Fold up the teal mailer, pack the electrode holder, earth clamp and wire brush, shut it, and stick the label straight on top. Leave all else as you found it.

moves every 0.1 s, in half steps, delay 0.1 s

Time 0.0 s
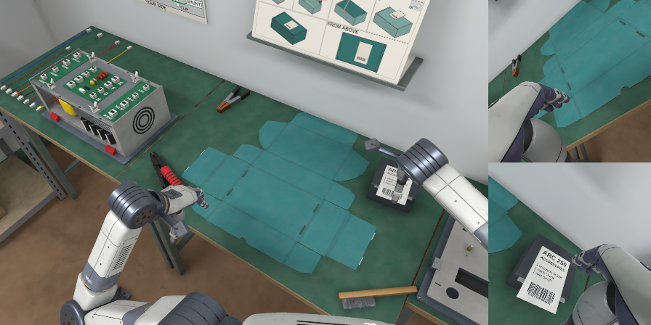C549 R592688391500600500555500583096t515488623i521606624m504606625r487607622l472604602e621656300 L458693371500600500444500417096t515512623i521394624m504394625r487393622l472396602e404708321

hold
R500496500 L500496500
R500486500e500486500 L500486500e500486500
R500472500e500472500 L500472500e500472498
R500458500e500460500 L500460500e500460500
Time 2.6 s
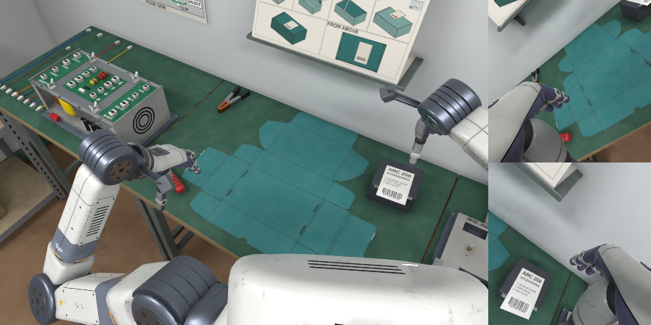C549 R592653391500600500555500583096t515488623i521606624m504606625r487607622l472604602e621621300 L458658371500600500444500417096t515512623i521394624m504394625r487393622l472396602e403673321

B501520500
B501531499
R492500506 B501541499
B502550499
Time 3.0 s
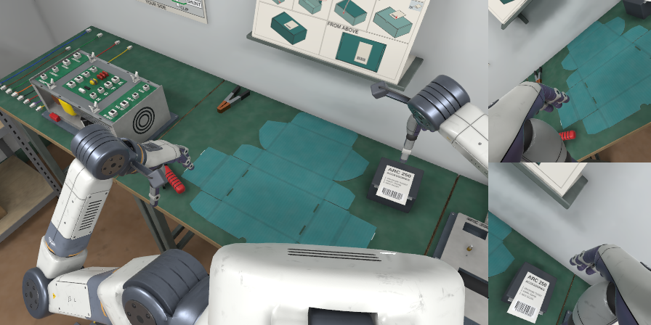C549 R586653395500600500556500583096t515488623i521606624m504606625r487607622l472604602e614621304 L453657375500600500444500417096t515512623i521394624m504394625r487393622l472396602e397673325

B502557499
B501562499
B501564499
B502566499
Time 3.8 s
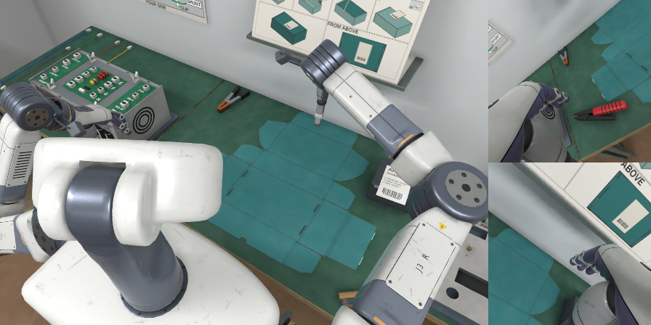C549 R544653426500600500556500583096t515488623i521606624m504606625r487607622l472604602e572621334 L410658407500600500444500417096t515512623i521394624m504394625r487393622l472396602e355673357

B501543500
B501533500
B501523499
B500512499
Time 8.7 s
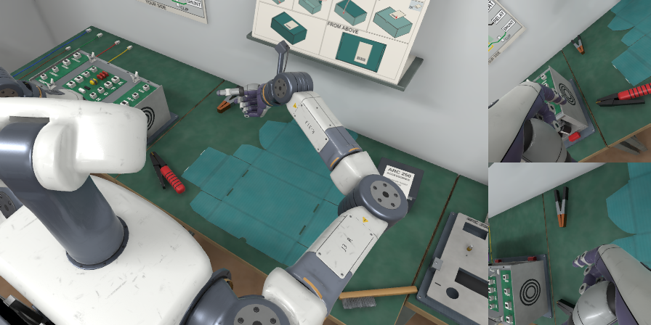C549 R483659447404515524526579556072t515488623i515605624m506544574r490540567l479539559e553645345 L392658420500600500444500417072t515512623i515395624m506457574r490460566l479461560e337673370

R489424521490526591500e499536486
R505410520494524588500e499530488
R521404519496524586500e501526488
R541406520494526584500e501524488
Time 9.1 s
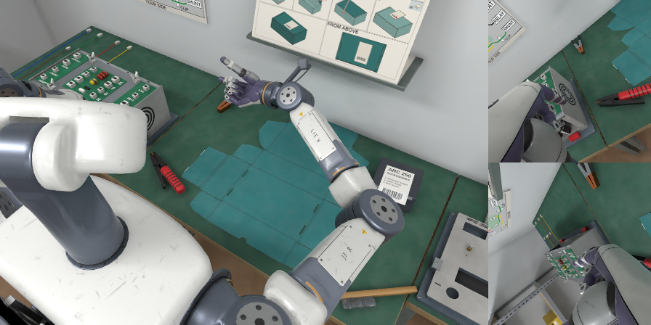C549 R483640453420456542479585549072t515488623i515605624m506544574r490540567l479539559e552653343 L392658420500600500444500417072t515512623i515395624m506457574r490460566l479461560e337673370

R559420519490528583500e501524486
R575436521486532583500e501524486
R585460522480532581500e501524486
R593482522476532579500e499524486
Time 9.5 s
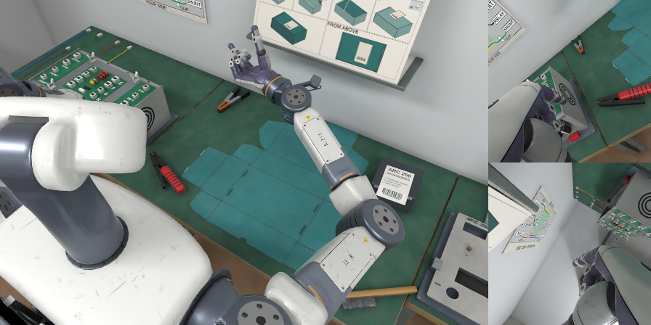C549 R498623458470426560443565551072t515488623i515605624m506544574r490540567l479539559e553657340 L392658420500600500444500417072t515512623i515395624m506457574r490460566l479461560e337673370

R589504516471530573500e499524486
R583522510465530570500e501520486
R570538501461526562500e503516488
R558554493455524556500e503516486
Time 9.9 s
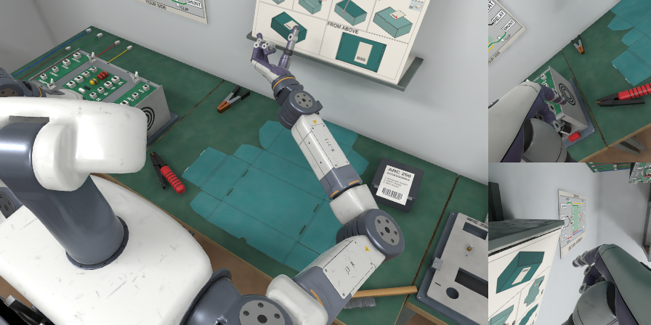C549 R518625462522441577426542553072t515488623i515605624m506544574r490540567l479539559e553661337 L392658420500600500444500417072t515512623i515395624m506457574r490460566l479461560e337673370

R549576488448520552500e505514484
R551596482446516551500e509514480
R563618475442516551500e515514473
R574636465440518555500e519514467
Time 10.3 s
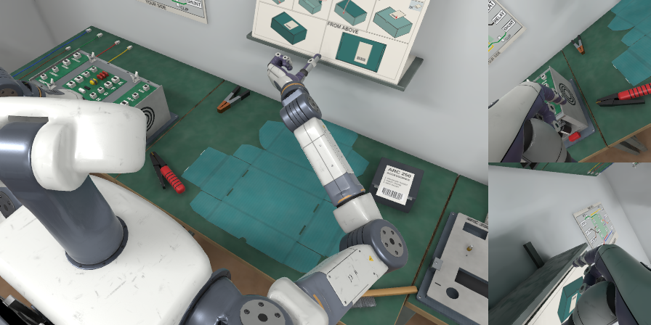C549 R531645459548487586419531550072t515488623i515605624m506544574r490540567l479539559e555664334 L392658420500600500444500417072t515512623i515395624m506457574r490460566l479461560e337673370

R582640454443520557500e522512461
R583638442445522561500e522512457
R579634432447524561500e522510457
R569620427453524560500e522508457
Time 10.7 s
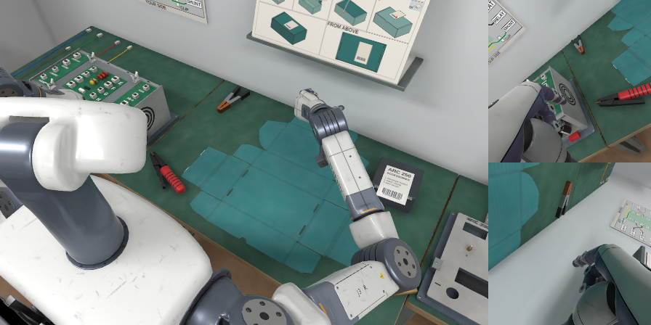C549 R549677448554544572416517552072t515488623i515605624m506544574r490540567l479539559e559667325 L392658420500600500444500417072t515512623i515395624m506457574r490460566l479461560e337673370

R561608423457524558500e520508457
R548590422460522554500e518506459
R541576424462522552500e516504463
R531560429468520548500e514502465
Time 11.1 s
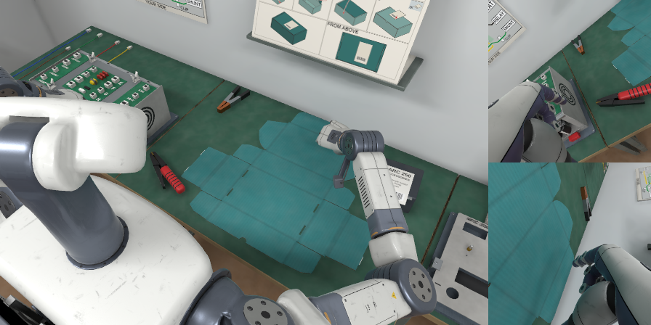C549 R560701430537582544422501563072t515488623i515605624m506544574r490540567l479539559e564669316 L392658420500600500444500417072t515512623i515395624m506457574r490460566l479461560e337673370

R525548433472518543500e513502467
R519536441476516539500e509502472
R516530447480514535500e509502474
R512522453483512531500e507500476
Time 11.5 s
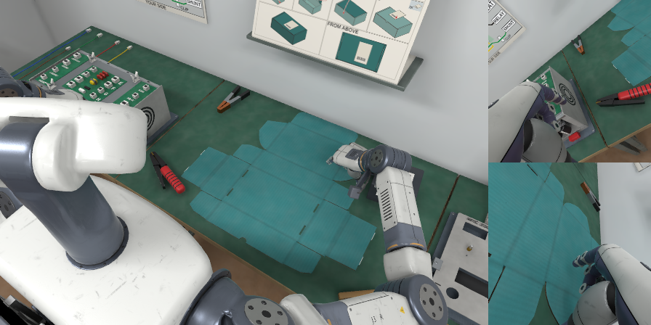C549 R564711415512597523433491573072t515488623i515605624m506544574r490540567l479539559e566670309 L392658420500600500444500417072t515512623i515395624m506457574r490460566l479461560e337673370

R512514459485510527500e507500480
R509510470489508521500e505500486
R507508476491508516500e503500488
R503504484495506512500e502500492
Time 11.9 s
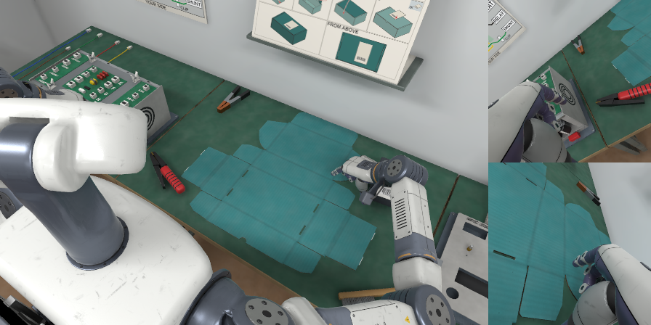C549 R565714407496599513440487579072t515488623i515605624m506544574r490540567l479539559e568670304 L392658420500600500444500417072t515512623i515395624m506457574r490460566l479461560e337673370

R502502492
R502500496498500502500
hold
hold
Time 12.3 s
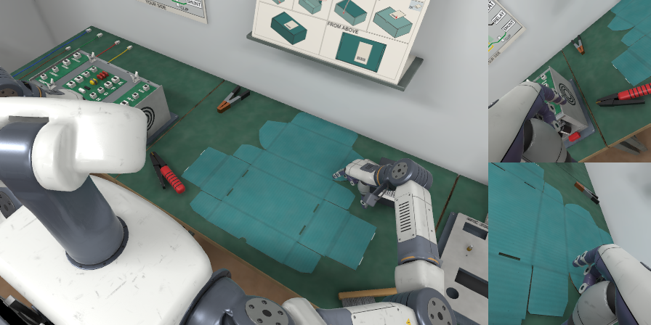C549 R566714405492599511442486580072t515488623i515605624m506544574r490540567l479539559e568670303 L392658420500600500444500417072t515512623i515395624m506457574r490460566l479461560e337673370

hold
R498502502t500502501i500496501 L539522514500514498500t500498501i500504501e484480493
Rt500512501i500483499 L575544529502528498500t500488502i500517499e480470501
Ri500484498 L592554534502532496500i500517498
Rt500513501i500486493 L594554536502532496500t500487501i500514493e504486536
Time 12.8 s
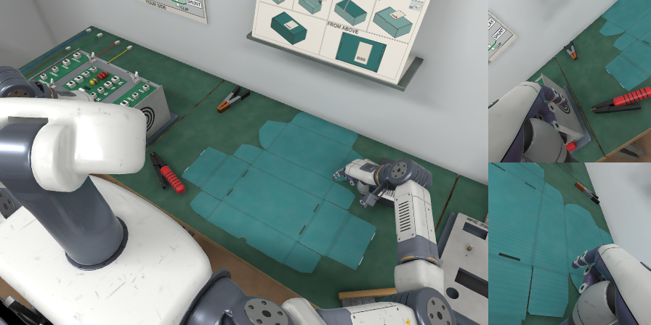C549 R565714405492599511442486580067t515490624i515599625m506544574r490540567l479539559e568670303 L400662422501600500436500423066t515510624i515401625m506457574r490460566l479461560e334669370

Ri501487484 L594554536502534496500i501512484e508482548
Rt500503498 L594552534504534494500i501509486e506470552
Rt500506493i500497492 L594552534504532494500t500499497i500503492
Rt500510486i499500497 L590550534504532494500t500495493i500501497
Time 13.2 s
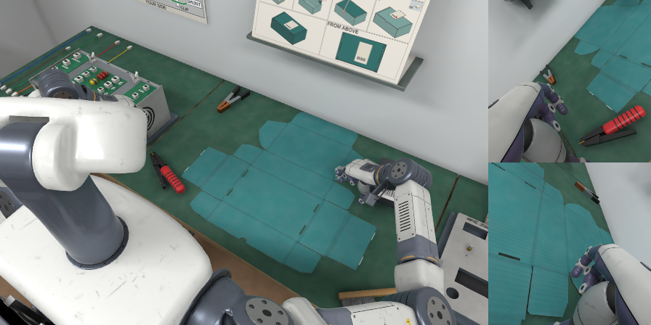C549 R566715405492599511442486580043t515503625i516578610m506544574r490540567l479539559e568670303 L420674430503600500419503441042t515496625i516421610m506457574r490460566l479461560e335664380

Rt501511483i500500499 L577544528502528494500t500490486
Rt501511496i501494498m500500499r500501499 L565538523502524496500t501487488i500502499e517448557
Rt499496504i500500499m500499500 L557534523502520496500t500500498e530492549
Rt500500499i500501500 L565538527502522494500t500499495e560562541
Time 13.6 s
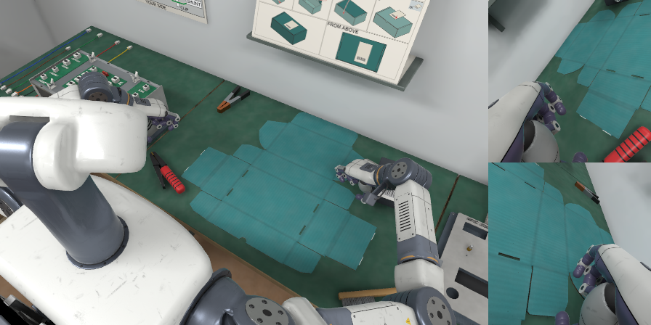C549 R566715405492599511442486580030t516516610i516577608m506544574r490540566l479539559e568670303 L436683436505600500409505459032t516486614i516422607m506457574r490460566l479461560e338651394

Rt500499494 L580546532502528494500t499498500i500504499m500500499r500500499l500500499e584596540
L592552534504532496500t499501498i500499500m499500500r500500499l500499500
Rt500501496m500501500 L594552534504532496500t499499500i500501500m500500499l500499500
L594552534502532496500t501499495i500497501m500500501r500500501l500500501
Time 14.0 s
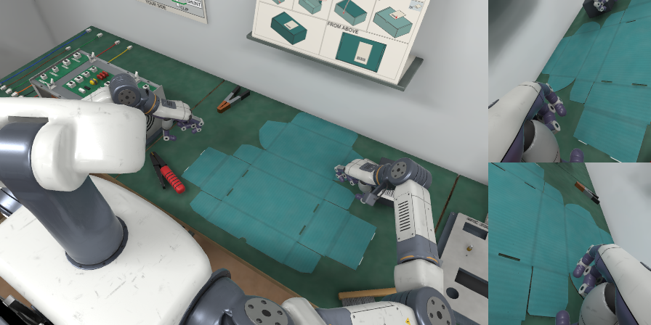C549 R565715405492599511442486580030t516516609i516578607m506543574r490541566l479539559e568670303 L452693442509600499403508478029t515485612i516425607m506457574r490460566l479461559e354666403

L592552534502532496500i500499500r500500501
L592552534504532496500
L592552534504532496500
L592552534502534496500
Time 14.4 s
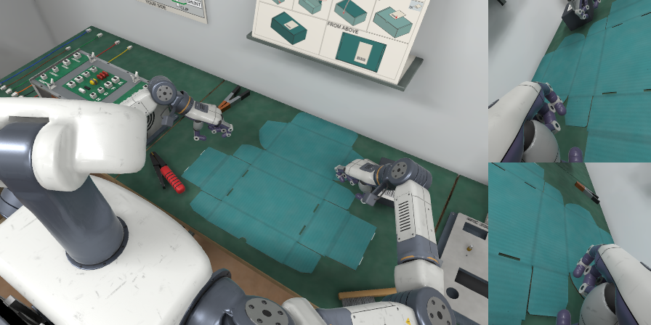C549 R566715405492599511442486580030t516516607i516578607m506544574r490541566l479539559e568670303 L472704449511599498401511502029t516484607i516423608m506457575r490460566l478461560e377676410

L590552534502532496500
L563536523502522496500
L527516511
hold
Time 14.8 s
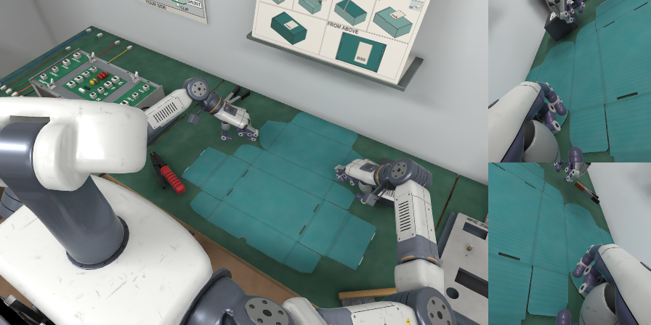C549 R566715405492599511442486580030t516516607i516578607m506544574r490541566l479539559e568670303 L491714456513599496404514524029t516484607i516422607m506457575r490460566l478461560e400678415

hold
hold
hold
hold
